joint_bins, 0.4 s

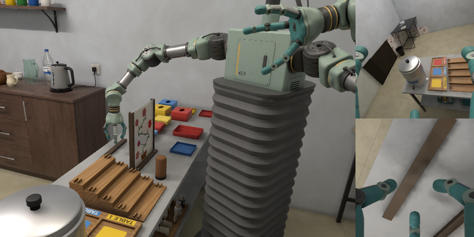R joints 68 70 -119 62 -82 49 31, 361 -625 75, 0 0 -100, -53 85 0, 62, tips 0 -39 147, 33 20 146, -34 20 146. L joints 59 59 -3 141 -122 93 -77, 422 210 657, 74 -61 -29, -59 -79 15, 142, tips 0 82 147, 71 -41 147, -71 -41 147. Torso joints 498. Base. Camera 1033 602 694, -63 -69 -34, -75 66 4

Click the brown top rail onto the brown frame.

123 125 130 123 133 126 125 110 128 129 128 127 127 128 129 128 127 128 128 128 128 128 128 128 255 128 128 128 128 128 128 128 128 128 128 128 128 128
